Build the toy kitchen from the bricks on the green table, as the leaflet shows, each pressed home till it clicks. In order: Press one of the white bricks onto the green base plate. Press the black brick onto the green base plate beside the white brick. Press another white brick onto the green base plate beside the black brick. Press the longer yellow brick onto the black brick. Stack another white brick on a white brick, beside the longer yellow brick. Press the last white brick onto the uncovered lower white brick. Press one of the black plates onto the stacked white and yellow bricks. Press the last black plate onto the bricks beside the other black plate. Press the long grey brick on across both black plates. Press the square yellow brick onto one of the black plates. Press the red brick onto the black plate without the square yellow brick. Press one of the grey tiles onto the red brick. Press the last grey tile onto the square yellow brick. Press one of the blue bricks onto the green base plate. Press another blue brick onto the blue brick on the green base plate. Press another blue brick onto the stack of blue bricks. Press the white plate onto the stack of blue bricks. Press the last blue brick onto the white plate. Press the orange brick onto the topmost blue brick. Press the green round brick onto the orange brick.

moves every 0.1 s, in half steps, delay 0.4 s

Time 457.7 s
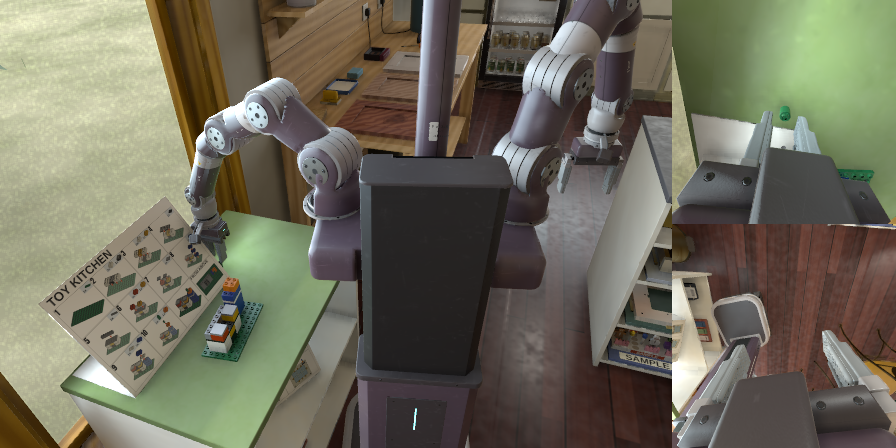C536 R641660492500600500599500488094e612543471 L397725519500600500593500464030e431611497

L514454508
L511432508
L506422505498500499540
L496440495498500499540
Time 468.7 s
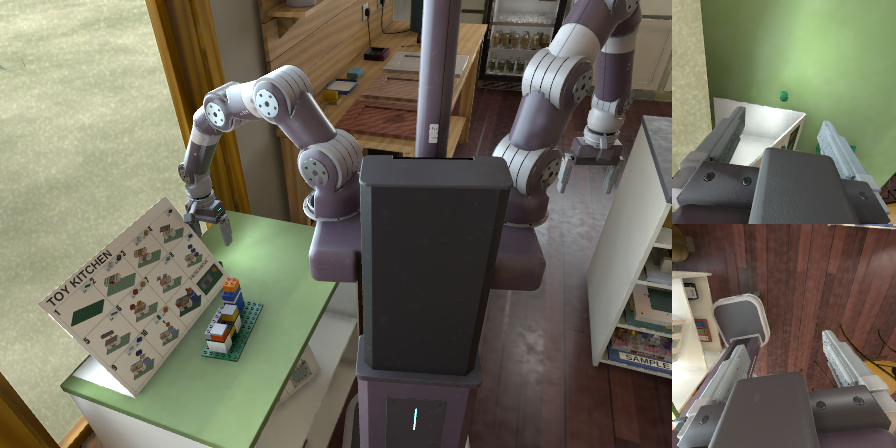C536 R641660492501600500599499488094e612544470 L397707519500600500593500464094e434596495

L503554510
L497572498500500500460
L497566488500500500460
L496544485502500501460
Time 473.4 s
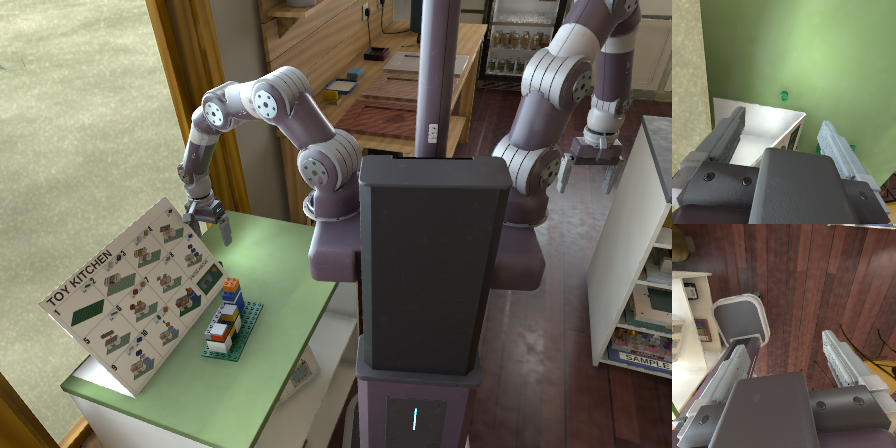C536 R641660492501600500599499488094e612544470 L397708519501600500593499464094e434596495

L511528516499500502500
L507554510
L500572500502500501460
L496566489502500501460
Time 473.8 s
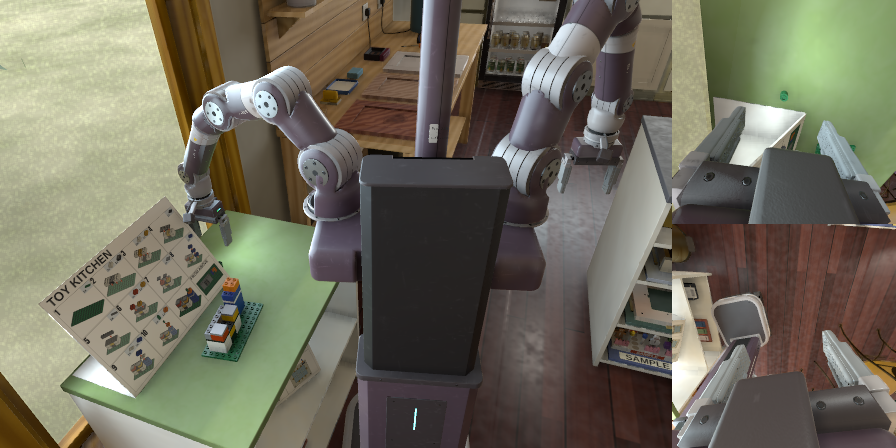C536 R641660492501600500599499488094e612544470 L397708520501600500593500464094e434596495

L493544482500500500460
L494520488502500501476
hold
hold
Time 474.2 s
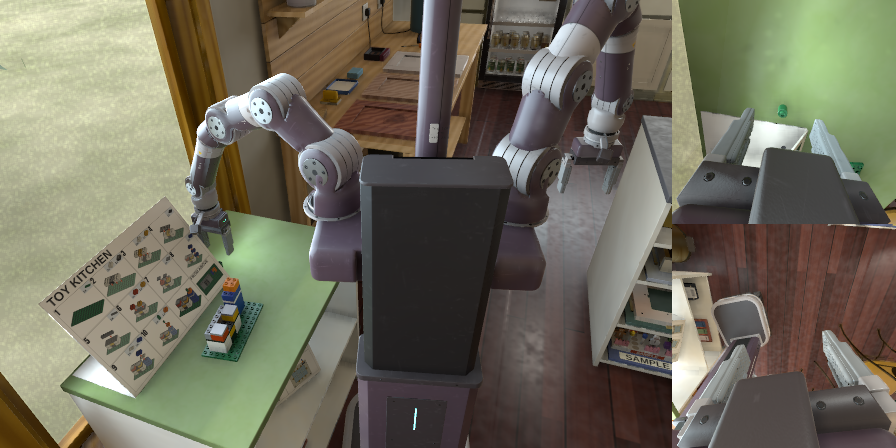C536 R641660492500600500599500488094e612544470 L398721521500600500593500464057e433606498

hold
hold
hold
L508478503498500499500e511488498
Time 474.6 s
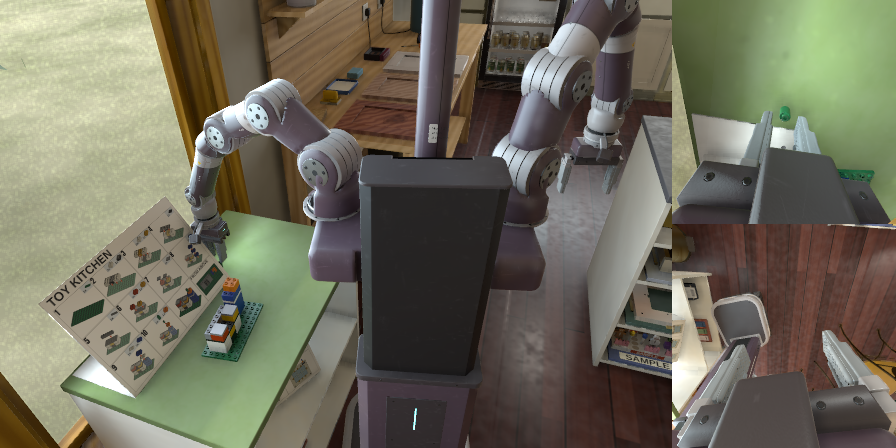C536 R641660492501600500599499488094e612544470 L397725520500600500593500464030e431611497

Re500500500 L514456508e516466502
L511432508
L508422503500500500540
L496438495500500500540
L488464486500500500540
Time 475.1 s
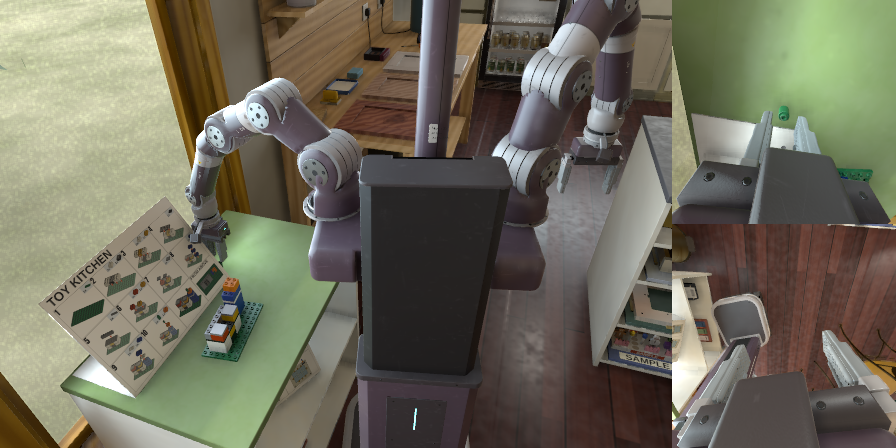C536 R641660492501600500599499488094e612544470 L398724520500600500593500464030e432610497

L488484489501500498528
hold
hold
hold
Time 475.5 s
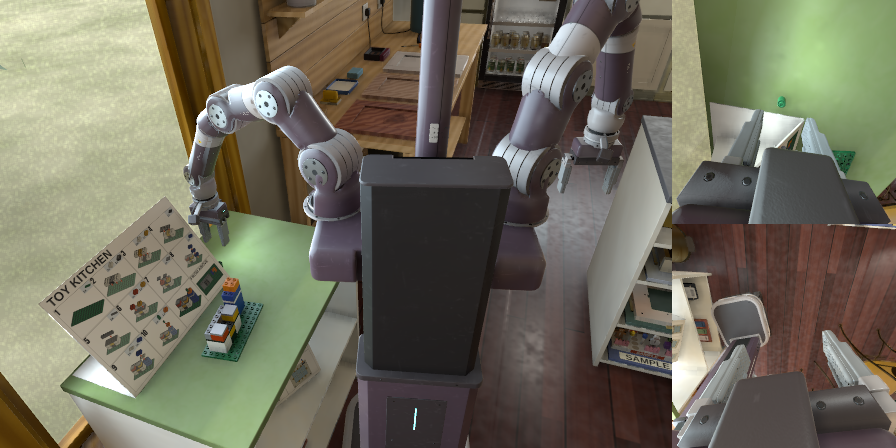C536 R641660492501600500599500488094e611544470 L398709520499600500593501464076e435597496

L501498498
hold
hold
L507512508
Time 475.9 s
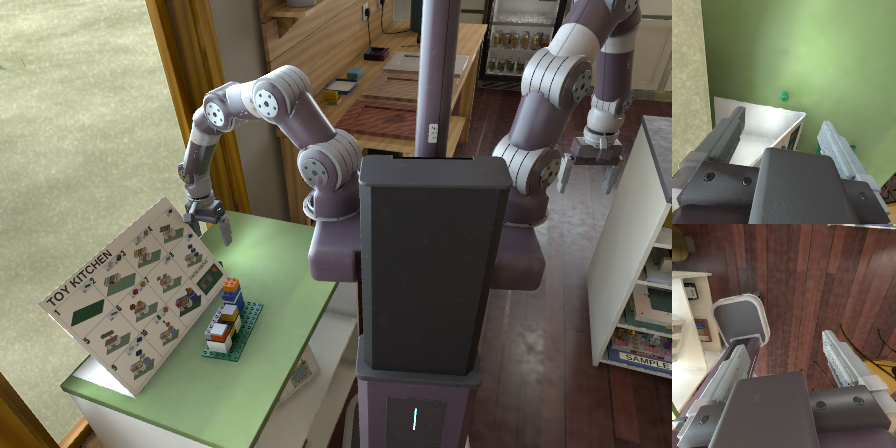C536 R641660492501600500599499488094e612544470 L397708520500600500593500464094e434596495

L511528516
L507554510499500502500
L500574500499500502460
L494564491500500500460
L492544484500500500460
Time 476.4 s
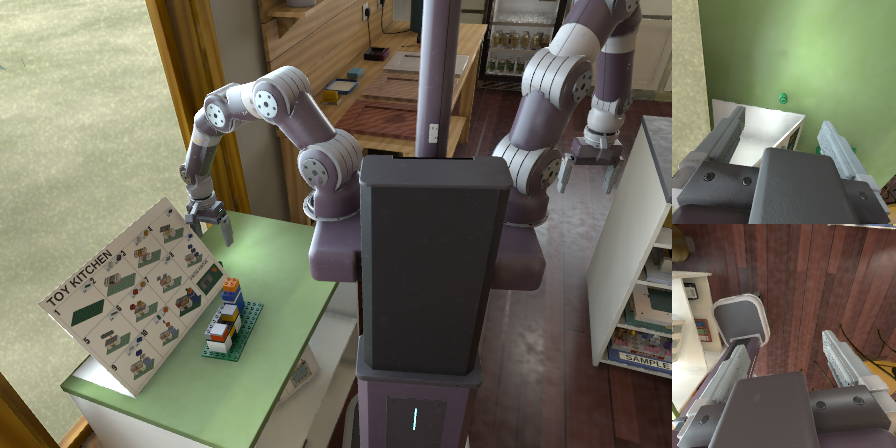C536 R641660492501600500599500488094e612544470 L398710521500600500593500464094e434597496

L495520486502500501476
hold
hold
L501498498
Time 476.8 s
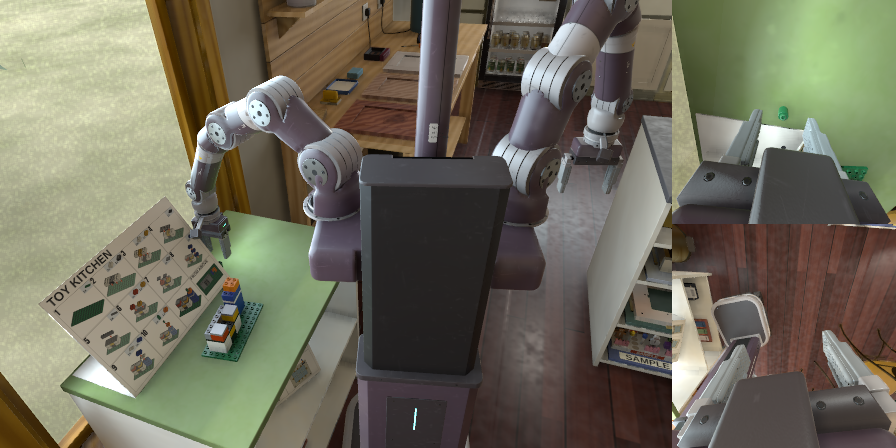C536 R641660492501600500599500488094e612544470 L398723521500600499593499464042e432609498

hold
hold
L508478503
L512454507
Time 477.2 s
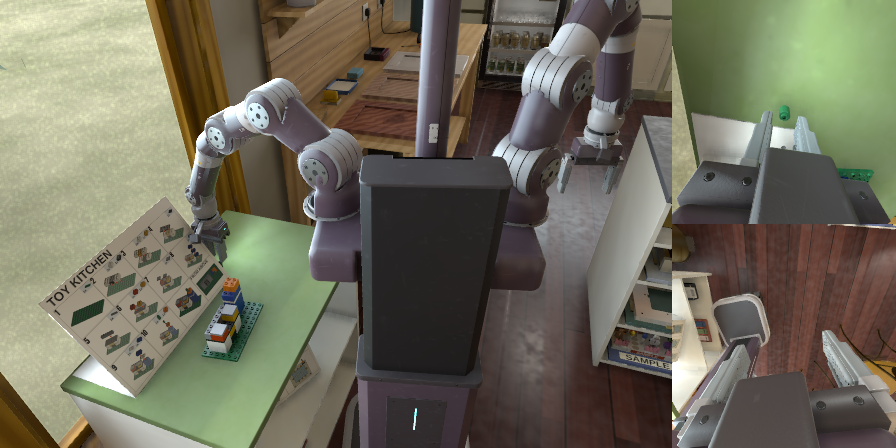C536 R641660492501600500599500488094e612544470 L397725519500600500593500464030e431611497

L512434504
L508424499498500499540
L496438495498500499540
L486464492500500500540
L489484494501500498534
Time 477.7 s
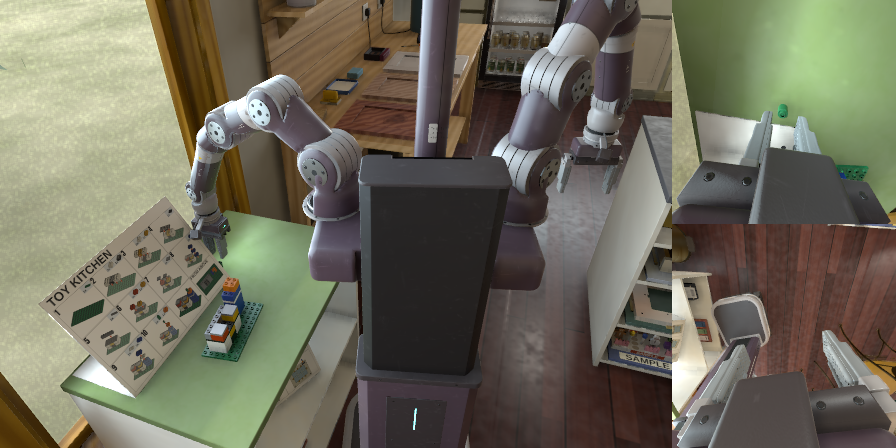C536 R641660492501600500599499488094e611544470 L398721520500600500593500464030e433607497

hold
L500498497
hold
hold
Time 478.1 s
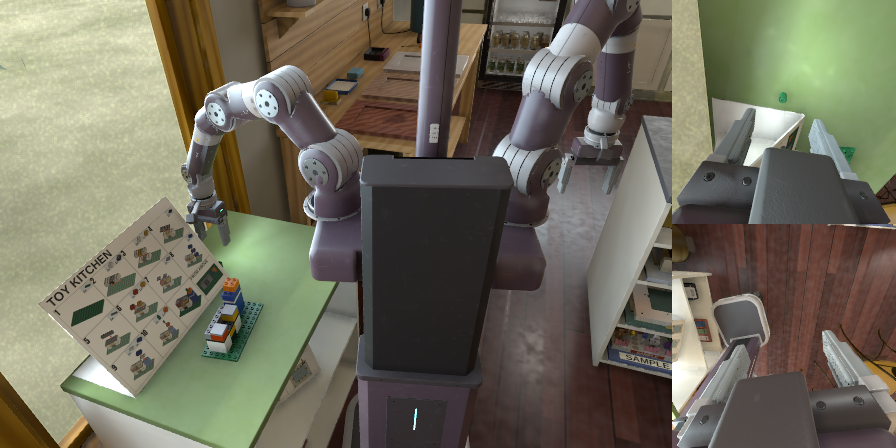C536 R641660492500600500599500488094e612544470 L398708520499600500593501464070e434596496

hold
L508512506
L514530515
L509556512
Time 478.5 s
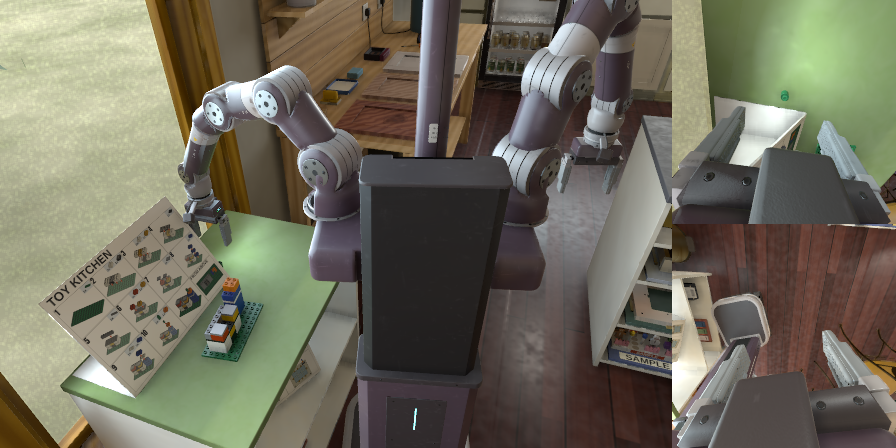C536 R641660492501600500599499488094e612544470 L397708519500600500593500464094e434596495

L500574503500500500460
L493564492500500500460
L489542484499500502460
L492520487500500503475
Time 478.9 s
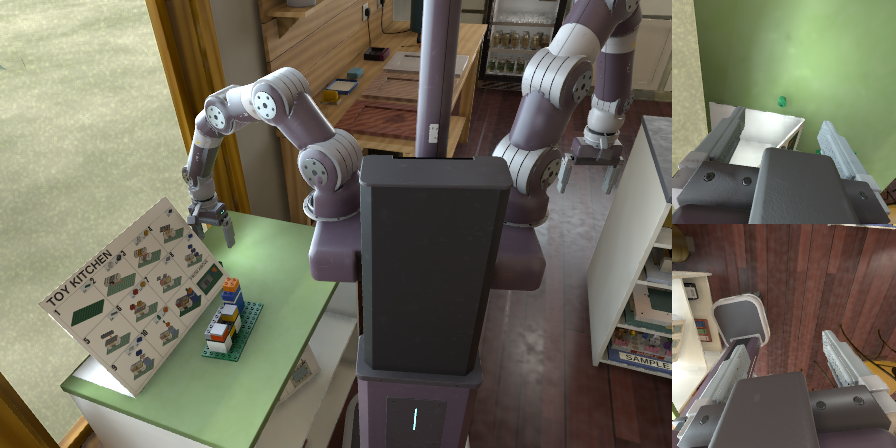C536 R641660492500600500599500488094e612544470 L399715521500600500593500464094e433602498

L500504493
hold
hold
hold
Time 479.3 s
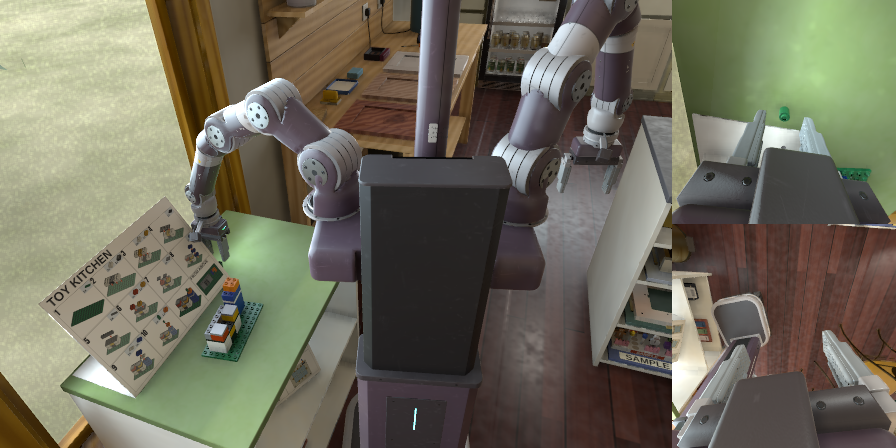C536 R641660492501600500599499488094e612544470 L397725520500600499593499464030e431611498

hold
L500510500501502498500
L500522500
L501524498
L501520498
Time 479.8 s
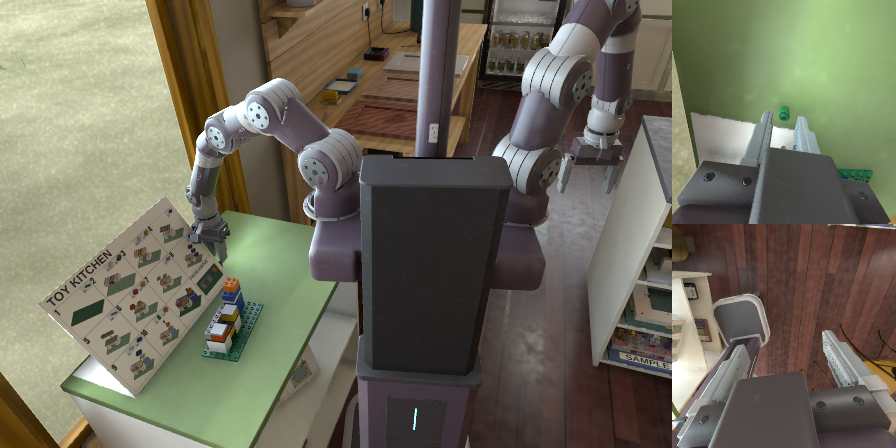C536 R641660492501600500599499488094e612544470 L397725519500600499593500464030e431611497

L500516500
L500512500
L501508498
hold
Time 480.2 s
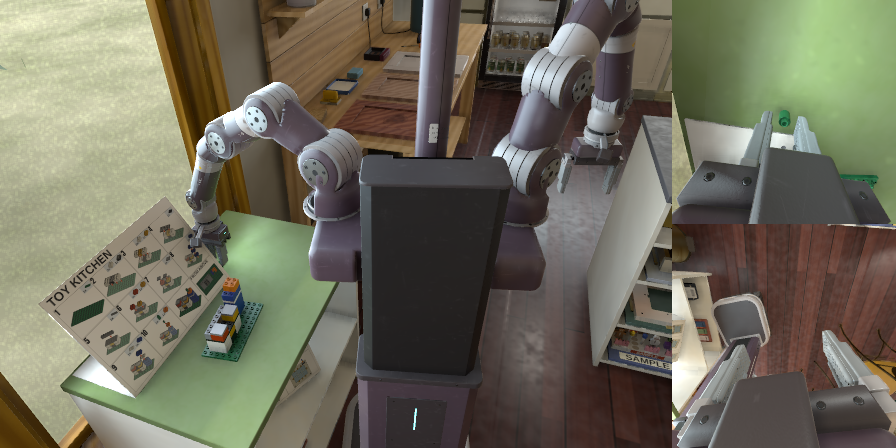C536 R641660492501600500599499488094e612544470 L397730519501600500593499464030e431616498

L501500498
L501498498500500500470
hold
hold
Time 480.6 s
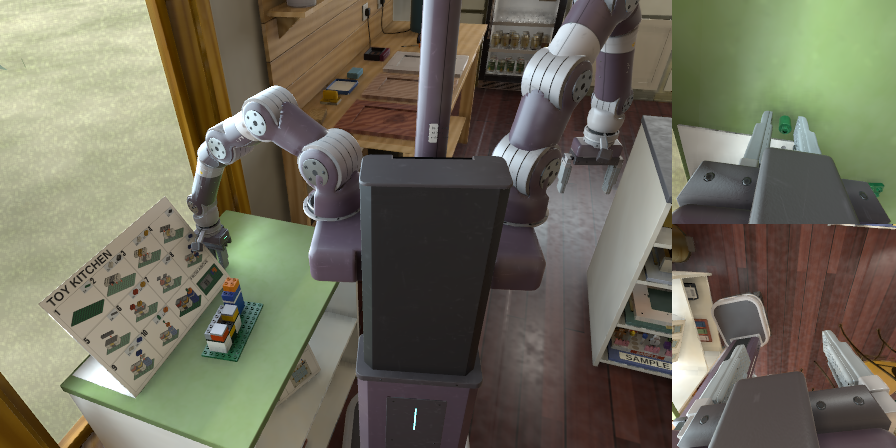C536 R641660492501600500599499488094e612544470 L397733519501600500593499464030e430618498

hold
hold
L503492500
L509484502
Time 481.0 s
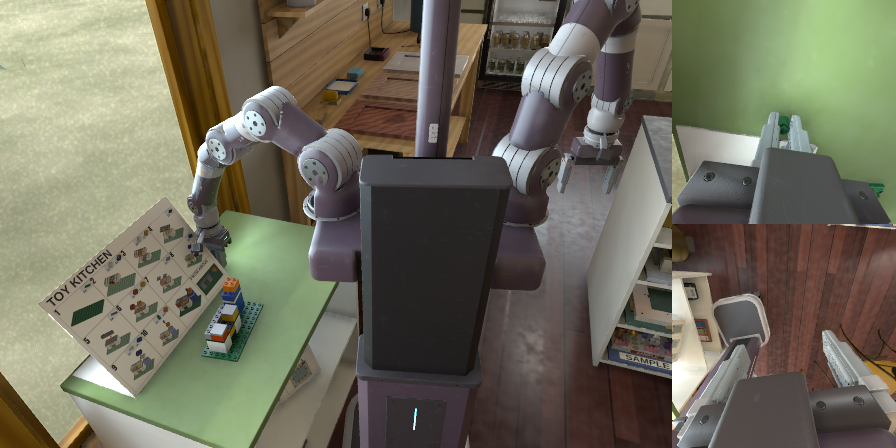C536 R641660492501600500599499488094e612544470 L397733519501600500593499464014e430618498

L527474500
Re498500499 L544466498e524458501
L555452479500498500500
L558440456500496500500
L547436433500494497500
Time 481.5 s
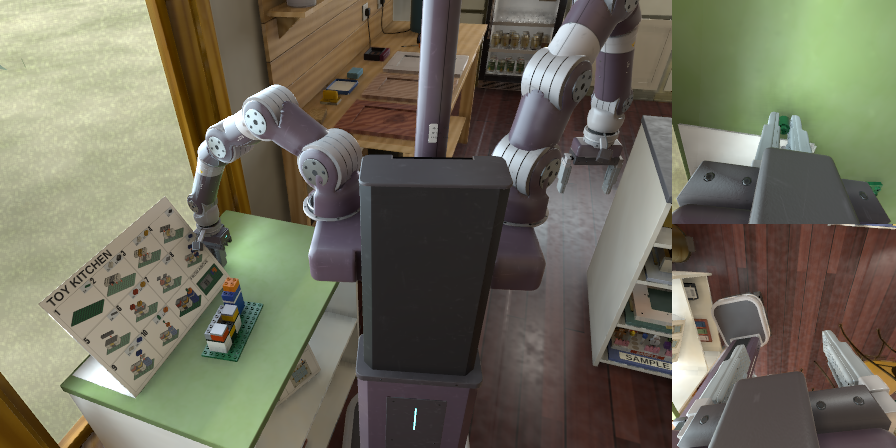C536 R641660492501600500599499488094e612544470 L399731520500600500593500464014e432614498

L534440421500492497500
L524446413498492499500
L521448408498492499500
L519452407498492499500
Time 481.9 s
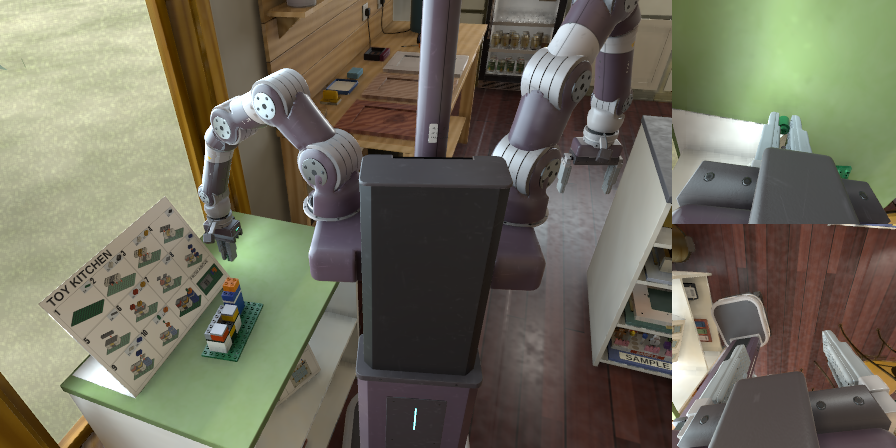C536 R641660492501600500599499488094e611544470 L410719513499600500594501465014e438598493

L517458406498492499500
L516468407497492498500
L514480414497494498500
L512492434498496499500
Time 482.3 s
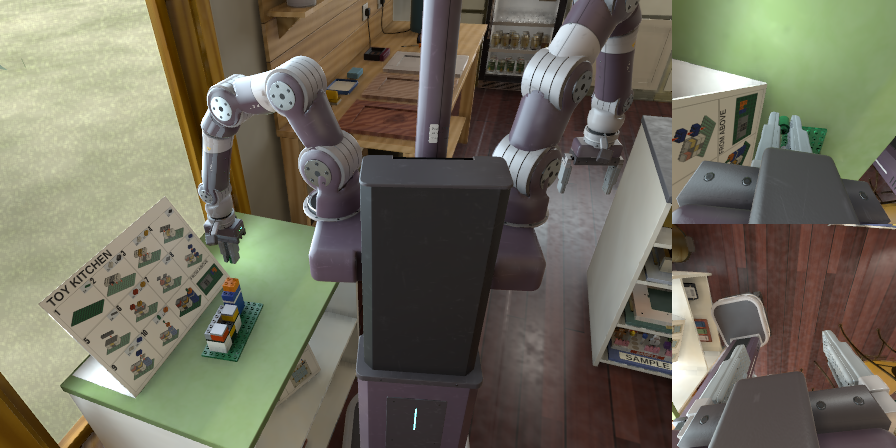C536 R641660492501600500599499488094e611544470 L415709497500600501596501471014e440588484

L508502456
L504504478
hold
hold
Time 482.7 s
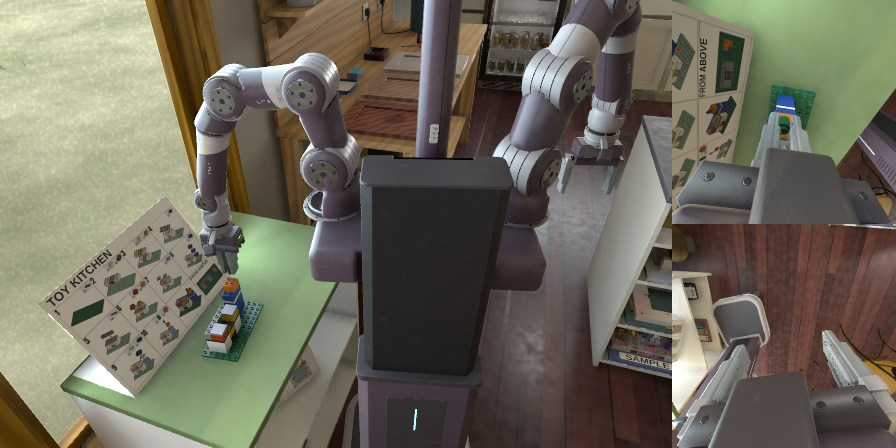C536 R641660492501600500599500488094e611544470 L418702478500600501597500476014e443580471

hold
L501498498
hold
hold
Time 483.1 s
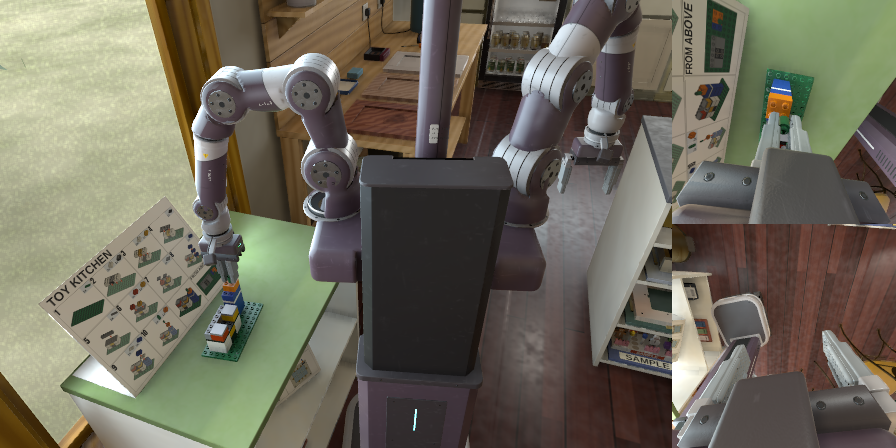C536 R641660492501600500599500488094e611544470 L419702472501600500597499477014e442579468

hold
hold
hold
L499500502
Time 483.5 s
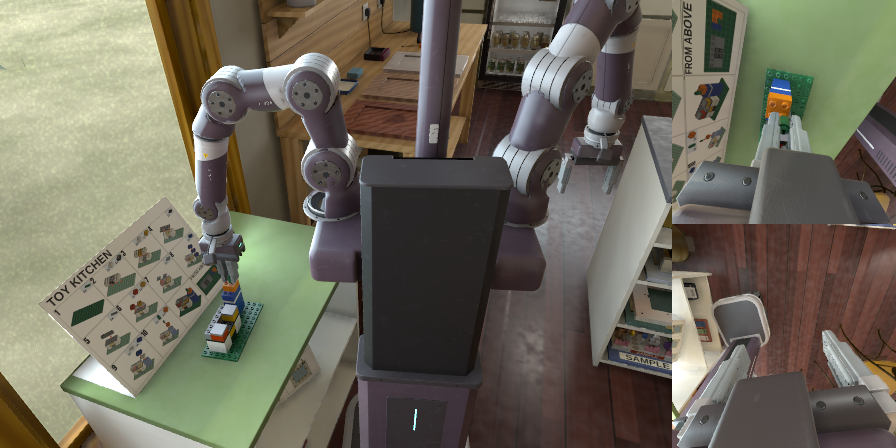C536 R641660492501600500599500488094e611544470 L419702472501600500597499477014e443579468

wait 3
L500504500499500502500
L500508500
L501510498
L501514498
L503520500
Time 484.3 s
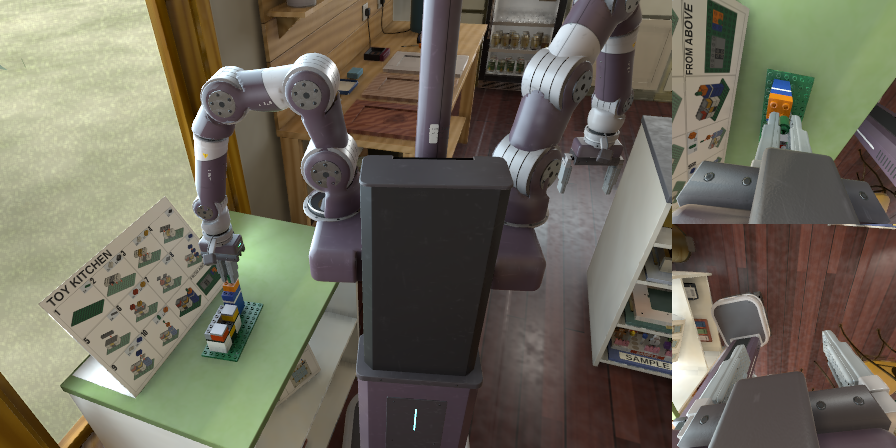C536 R641660492501600500599500488094e611544470 L419703472500600500597500477014e442580468

L503524500
L506524499
hold
L503514500500500500500
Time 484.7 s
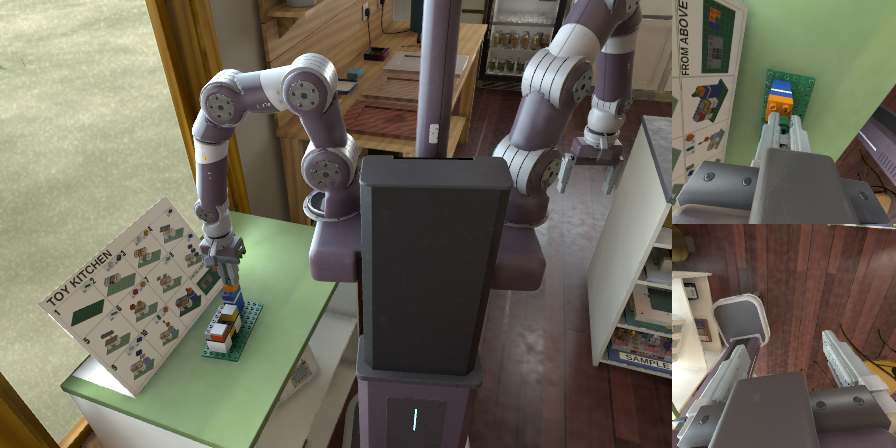C536 R641660492500600500599500488094e611544470 L419705472500600499597500477014e441582468

L500504500
L499502502
hold
L500502500
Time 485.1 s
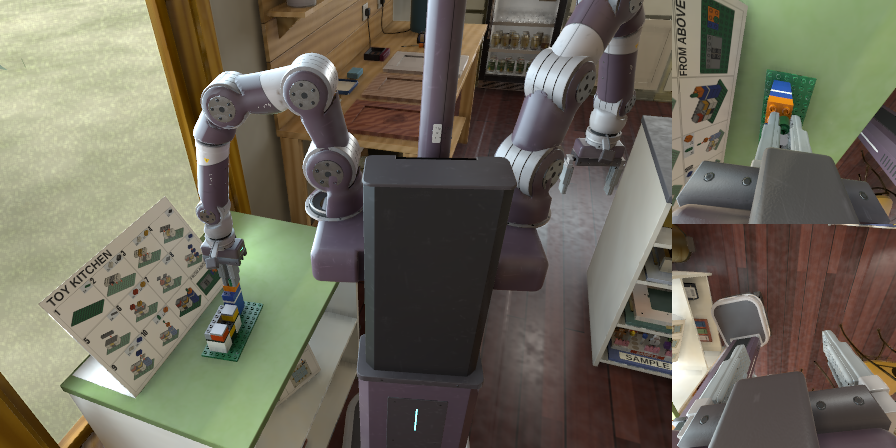C536 R642661492500600500599500488094e612544470 L419705472499600500597501477014e441582468

hold
L500502500500500500511
hold
hold
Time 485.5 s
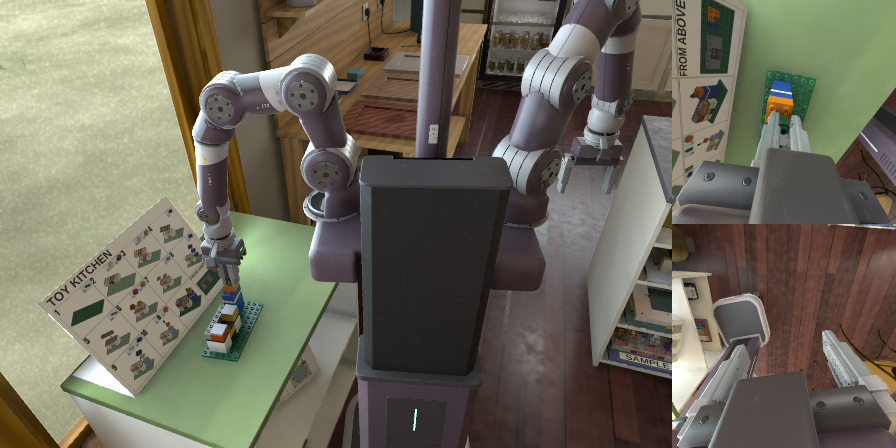C536 R641660492501600500599499488094e611544470 L419705472499600499597500477014e441582468

hold
L500494500
L501476498
L504456498
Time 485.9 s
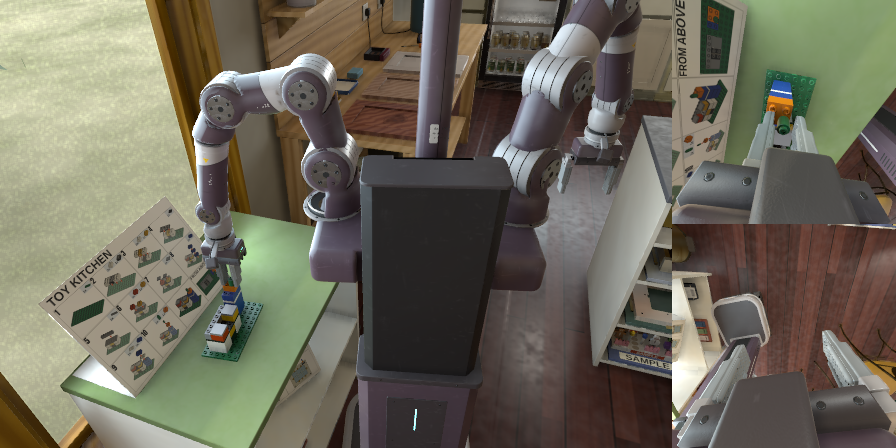C536 R641660492501600500599500488094e611544470 L419706472499600500597500476025e441582468

L522438497e548450493
Re500500500 L542430494e559440491
Re498500499 L563438489500500497500e548436493
Re497500498 L571450488500500497540e532440494
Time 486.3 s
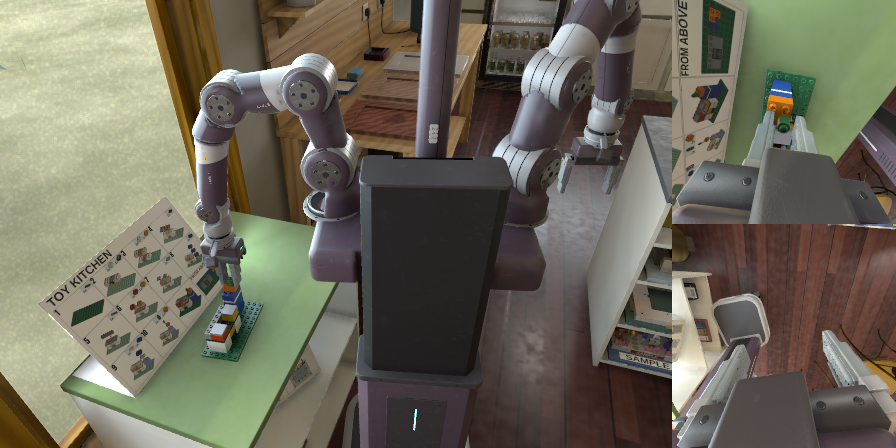C536 R641660492501600500599499488094e611544470 L419702472499600500597501477025e444578468

Re497500498 L557468490501500498540e520454497
Re497502498 L536482495500500500540e508474499
L518492496498500499512
hold
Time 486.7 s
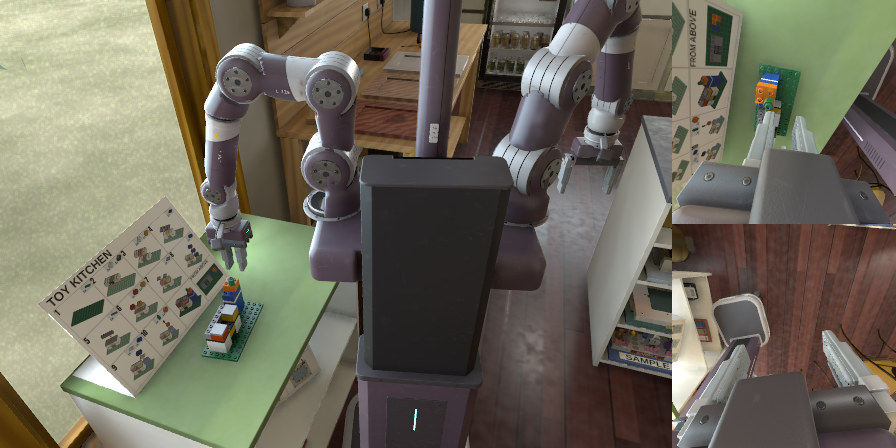C536 R641660492500600500599500488094e611544470 L427690470499600500597501477025e453568466

hold
hold
hold
hold
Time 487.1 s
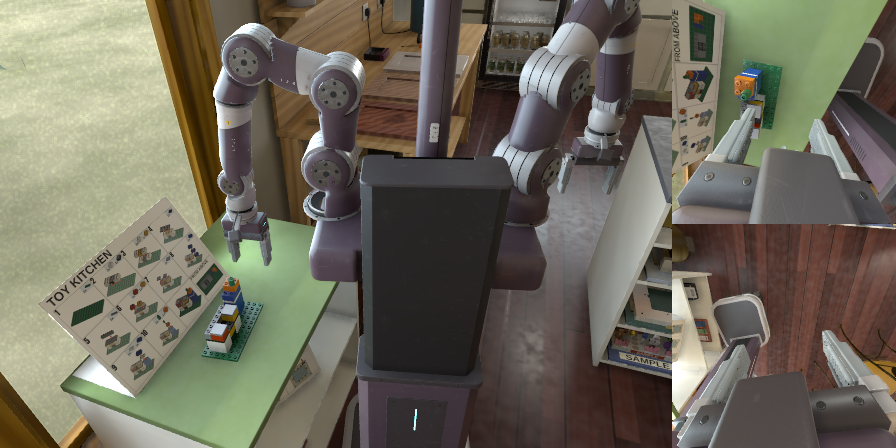C536 R641660492500600500599500488094e611544470 L436685469499600499597501477071e456560466

hold
hold
hold
hold
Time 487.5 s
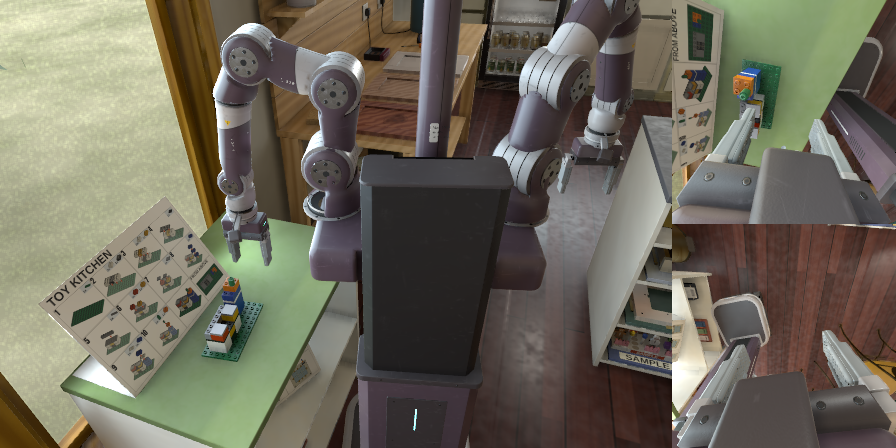C536 R641660492500600500599500488094e611544470 L436685469499600499597500477071e456561466

hold
hold
hold
hold
